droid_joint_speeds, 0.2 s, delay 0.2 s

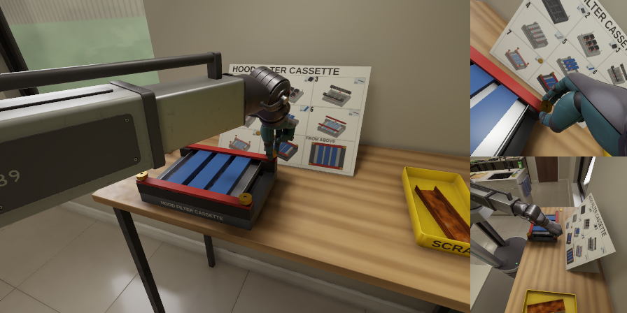R joints 39 86 136 18 -53 -31, 637 -398 85, -1 1 -100, 97 -25 -1, 20, tips 14 30 122, 24 66 123, 7 65 122, -8 28 68, -17 30 59. Torso joints 709. Base. Camera 34 -387 425, 86 13 -50, 11 -99 -6

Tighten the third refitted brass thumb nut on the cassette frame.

[-0.37, 0.00, 0.045, -1.62, -0.61, 2.96, 0.95, 0.000, 0.000, 0.000, 0.000, 0.000, 0.000, 0.000, 0.000, 0.000, 0.000, 0.000, 0.000, -0.002, 0.004, -0.006, 0.000, 0.000, 0.000, 0.00]
